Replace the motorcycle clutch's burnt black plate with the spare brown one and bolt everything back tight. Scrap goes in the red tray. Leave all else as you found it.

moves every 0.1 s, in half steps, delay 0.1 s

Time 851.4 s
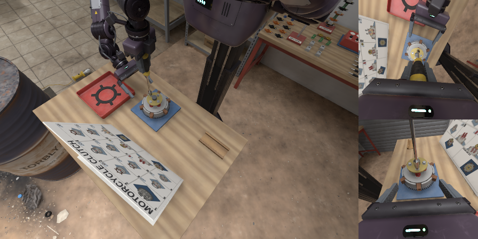C562 R464653370564554445435500424109e428555459 L474611362499600500536500593029e527517316

L504502499500478500500
L504504499
L504508501500500500500
hold
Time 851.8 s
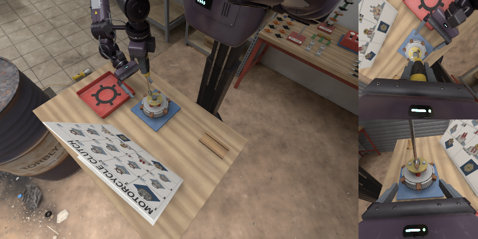C562 R464653370564554445435500424109e429555459 L474612362499600500508500600029e527519315

hold
hold
L504498501502546501500
L504498501502594501500
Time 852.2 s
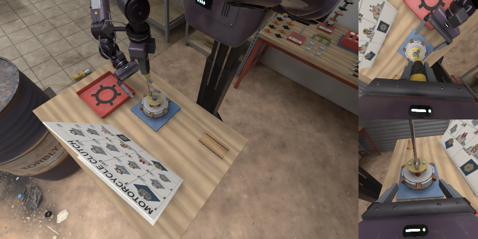C562 R464653370564554445435500424109e429555459 L474613362500600500508500600029e527519315

L504498501500610500500e503468518
L503498503499612502500
L505498504499612502500
L504498501499612502500e504466527
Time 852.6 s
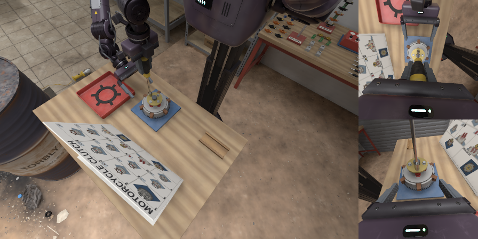C562 R464653370564554445435500424109e428554459 L474613362500600501576500565029e528513318

L504498501499612502500
L504498499499612502500
L504498499499612502500
L503498499499612502500e504468533
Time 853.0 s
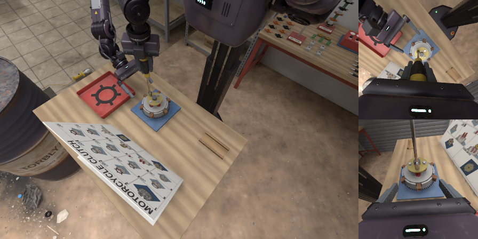C562 R464653370564554445435500424109e429555459 L474613362500600501597500476029e529505324

L502498501499612504500
L502496501499610504500
L503496499499610504500e503482524
L503496499499612504500e502490513
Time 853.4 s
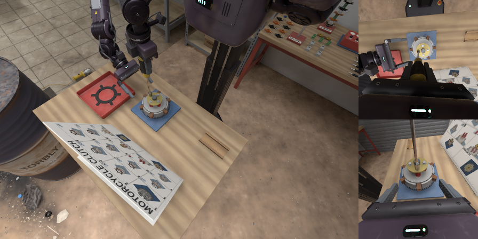C562 R464653370564554445435500424109e428554459 L474613362501600501555500416029e530500330

L503498499499612502500e499500504
L501498498499612502500e498504499
L501498498501612503500e499504497
L503498499501612503500e497504495
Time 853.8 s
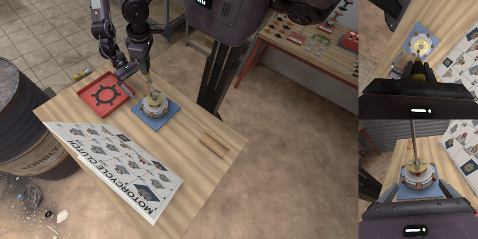C562 R464653370564554445435500424109e428555459 L474613362501600500473500404029e530499331

L502498501499612502500e498502499
L502496501499604502500e498502499
L502488501501558503500
L502482501501502503500
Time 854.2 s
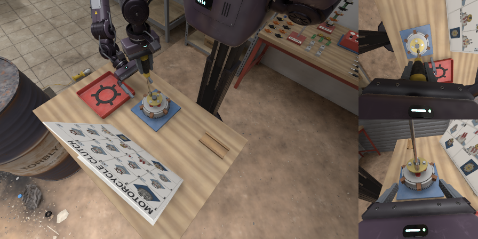C562 R464653370564554445435500424109e428554459 L474613362500600500409500459029e531498331

L502486501501446503500
L506496500500408500500
L504500499501394498500
L504500501501390498500
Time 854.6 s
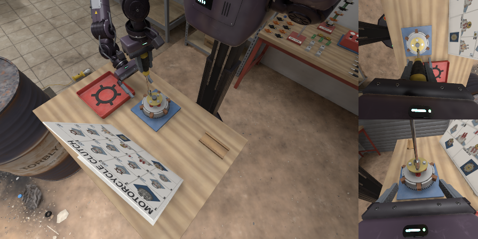C562 R464653370564554445435500424109e428554459 L474611362499600500429500429029e531500327

L503498503500390500500
L505498504500392500500
L504498501500392500500
L504500501500390500500e493530483
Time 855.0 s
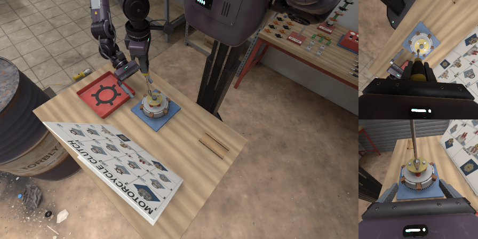C562 R464653370564554445435500424109e428554459 L474611362500600500504500400029e529508321

L503500503500390500500
L501498503500390500500e492524491
L502498501500390500500
L502498501500390500500e495524490
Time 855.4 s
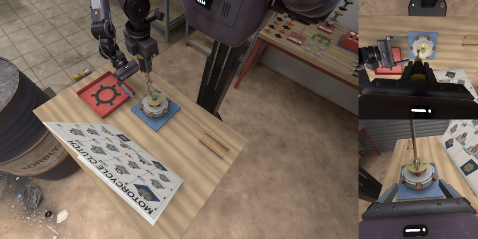C562 R464653370564554445435500424109e429554459 L474611362500600500583500445029e528515316

L504500501500390500500e494522492
L502498501500390500500e496508499
L502498501500390500500e498496506
L503498499500392500500e499498504
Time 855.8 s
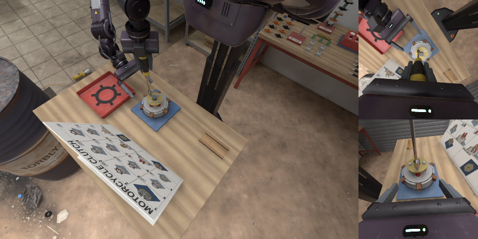C562 R464653370564554445435500424109e429555459 L474611362499600500597500525029e527517315

L504498499500390500500e499498502
L503498499500390500500e497502501
L503500499500390500500e497502501
L502500501502398501500e497502501
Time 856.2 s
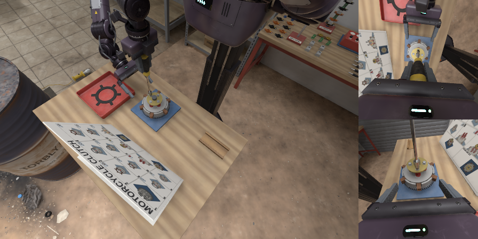C562 R464653370564554445435500424109e428555459 L474611362499600500546500589029e527518316

L504500501500438500500
L504502499500478500500
L504506499
L504508499
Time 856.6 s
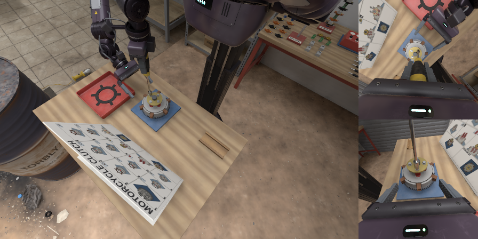C562 R464653370564554445435500424109e428554459 L474612362500600500509500600029e527518315

hold
hold
hold
L503498503499544502500
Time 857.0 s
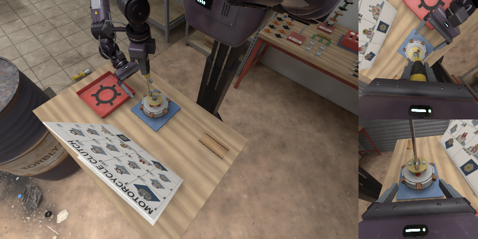C562 R464653370564554445435500424109e428554459 L474613362500600500509500600029e527519315

L503498503500590500500e501474517
L503498503500606500500
L503498503499606502500
L506498502499606502500e504470520
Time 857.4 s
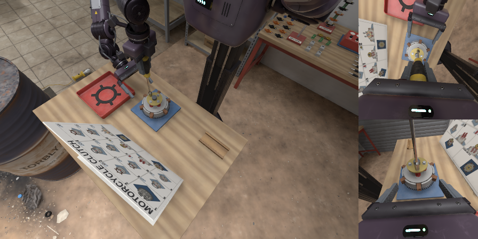C562 R464653370564554445435500424109e429554459 L474613362500600500567500575029e527513318

L504498501499606502500
L504498501499606502500
L504498501499606502500e504470527
L504498499499606502500
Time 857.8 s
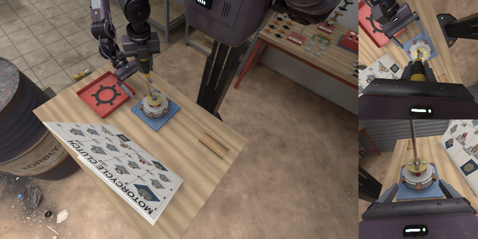C562 R464653370564554445435500424109e428555459 L474613362500600500599500513029e528508322

L504498499499606502500
L503498499499606502500e504470533
L503498499499606502500
L503498499499606504500
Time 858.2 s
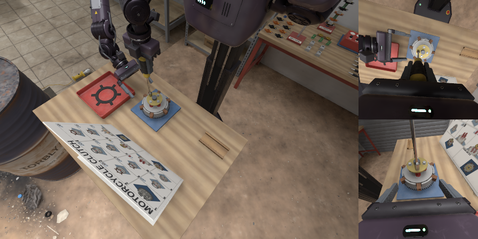C562 R464653370564554445435500424109e428554459 L474613362500600501578501438029e530501328

L503496499499606504500e501490515
L503496499499606504500e497502501
L501498498499606502500e497506497
L501498498499606502500e498504499
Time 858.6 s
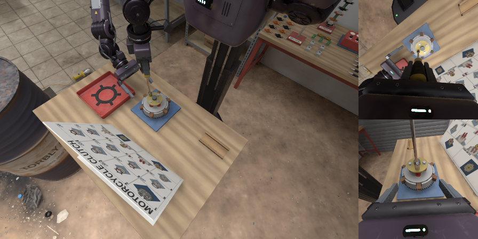C562 R464653370564554445435500424109e428554459 L475613362500600500498500400029e530498331

L503498499499606502500e498502499
L503498499499606502500e497504497
L500498500499600502500e499504497
L502498501501562503500
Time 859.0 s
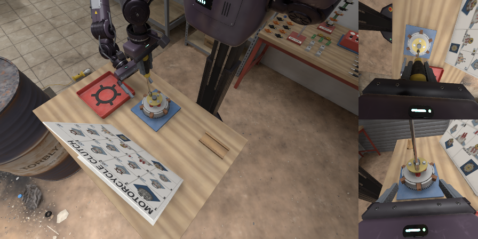C562 R464653370564554445435500424109e428554459 L474613362500600500427500432029e530499331

L502498501501522503500
hold
hold
L502498501499544502500e497502503
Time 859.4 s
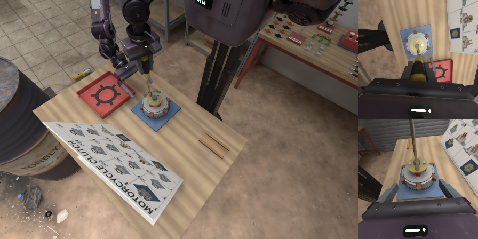C562 R464653370564554445435500424109e428555459 L474613361500600500416500446029e531498331

L502498501499588502500e497502503
L500498500499602502500e497502501
L502498501499596502500e495508496
L502498501499562502500
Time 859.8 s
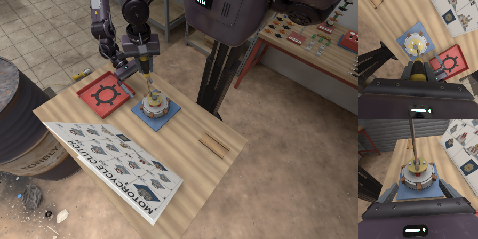C562 R464653370564554445435500424109e428555459 L474613361500600500400500502029e530499331

hold
hold
L504498501499506502500
hold
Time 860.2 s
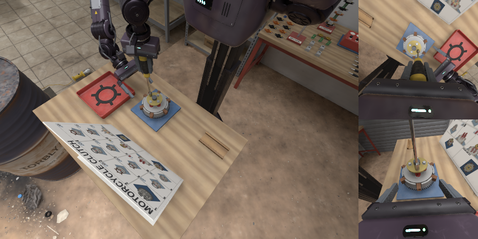C562 R464653370564554445435500424109e428555459 L474613361500600500402500519029e530499331

L504498501500506500500
hold
hold
L504498501500494500500
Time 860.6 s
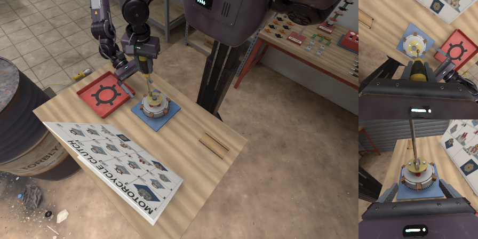C562 R464653370564554445435500424109e428555459 L474613361500600500402500520029e530499331

L504496501500484500500
L504486501500484500500
L504474499502492501500
L504460499
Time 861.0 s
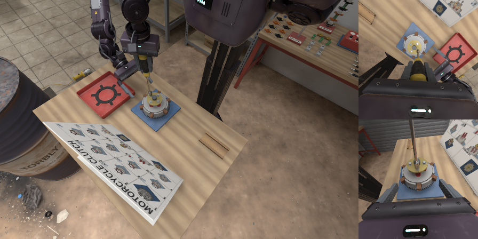C562 R464653370564554445435500424109e428554459 L474611362500600500401500512029e531499330

L504452499502496501500
L510466495503486503500
R501496503 L517484487506470508500
R500480506 L527496473512448516500
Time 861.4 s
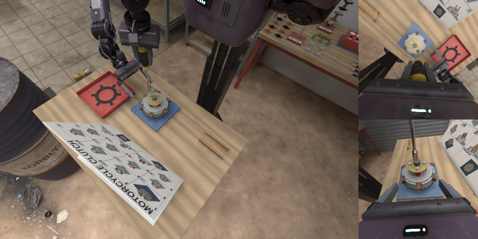C562 R464653371564554445435500424109e429554459 L476604360496600502400496500029e537495325

R501456509500500500460 L535496463521430521500
R502422513507504498460 L540498460527422521500
R506396514518512491460 L541500463530420518500
R515384500538528479500 L541502465535420515500
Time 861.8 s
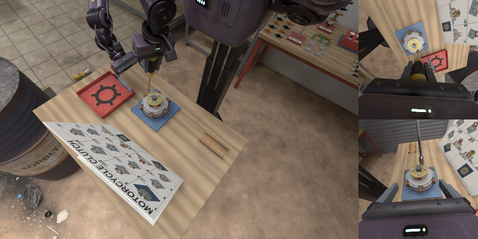C562 R464637373563556445431506428109e434549471 L483604351476596513418488444029e554501304

R524386485559544466500 L536504465537422514500
R530414465571554462500 L532508464543426511500
R534446454573558462500 L532512464545430510500e607566448
R536468446570560466500 L531514464548434507500e611568462
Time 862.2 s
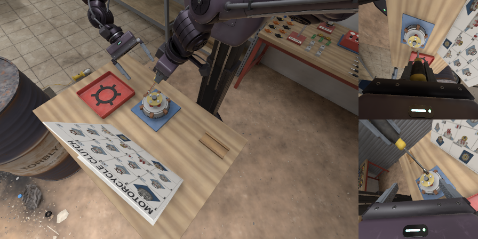C562 R469620368559564451420548465109e436547474 L489605345459588522457503410029e571511291

R537480445569564468500 L530514465553436506500e615574476
R539484445569568469465 L529514469555438505500e615578488
R540484446566570471500e463480404 L528514471558440504500e615588501
R540484448565572475500 L528518471561442501500e609586514
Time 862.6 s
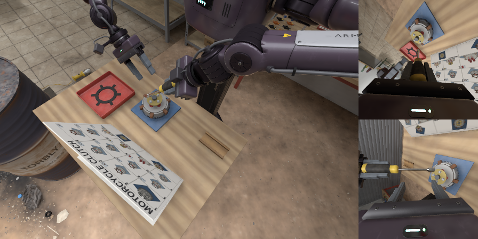C562 R477615355554574460434567534069e428545459 L495609337442575532502541409029e596527286

R538484447564574476500 L525520468563446499500
R537484445562578478500 L520522469568450499500
R535484444561582480500 L520522471570454497500e561550532
R537484445560584482500 L516520476559462498500e543538524
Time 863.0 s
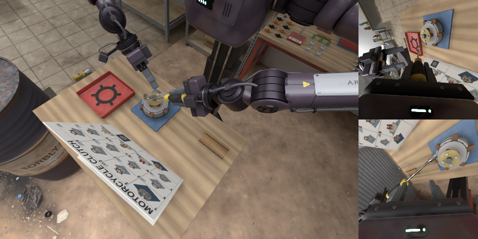C562 R485612342546583470489539591059e423541430 L500614329427555540536581454029e621546292

R537484445558584483500 L511514485543474497500e521518513
R532486453548572488500 L506506494523488499500e504502501
R522488469534554492500 L503502499508496501500e500500500
R514500483518532495500
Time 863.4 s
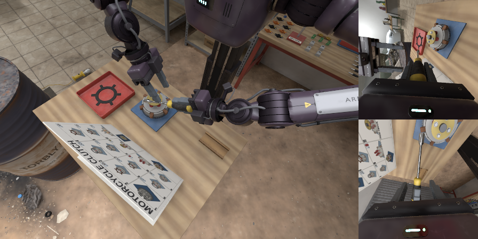C562 R492609331540589478542503591059e426538410 L502616326422547542541588478029e624548295

R511514493507512498500 L498498506
R514532496502502501500 L498496506500500500500
R521548492
R524548491
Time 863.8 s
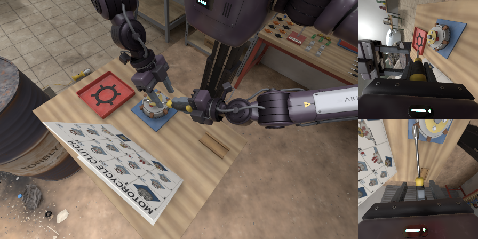C562 R496616328539590479547500588059e427542404 L502616327422547542542588478029e624548295

R516536495498500499460
R509520499498500499460
R503506503500500500460
R501498504500500500460
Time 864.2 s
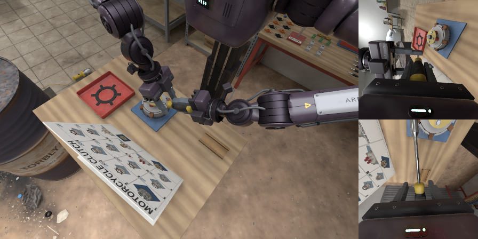C562 R498621327540589479547500588039e428545402 L502616326422547542542588478029e624548295

R499498504500500500461
hold
hold
hold
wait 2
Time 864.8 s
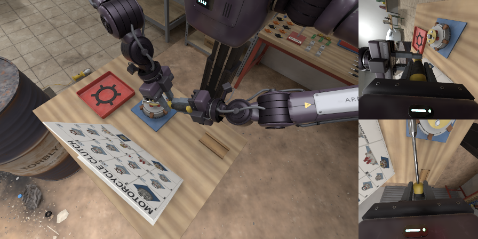C562 R498621327540589480546500589027e428545402 L502616326422547541542588478029e624548295

B500501502
B500504512
R500498500 B501510529
B501515543
B500517546
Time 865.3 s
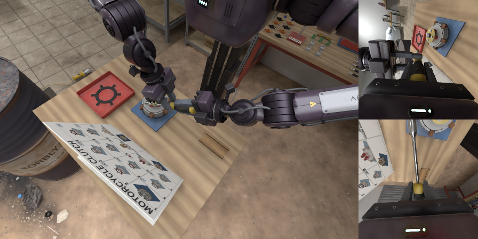C562 R504621323541589482541500591027e432545389 L508616322420548536543588480029e635548298

B500514538
B500507521
hold
hold
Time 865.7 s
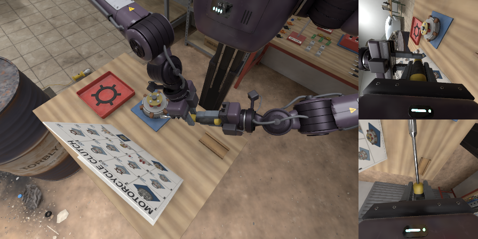C562 R519621314542590486532499595027e436545378 L522616314416547529544589485029e646548302

hold
hold
hold
hold
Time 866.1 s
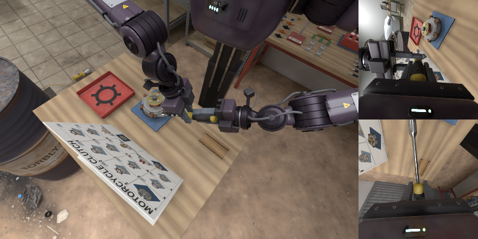C562 R516621316543589486533500594027e436545379 L519616315417548529545588484029e646548302

hold
hold
hold
R497498503 L497498503500500500531
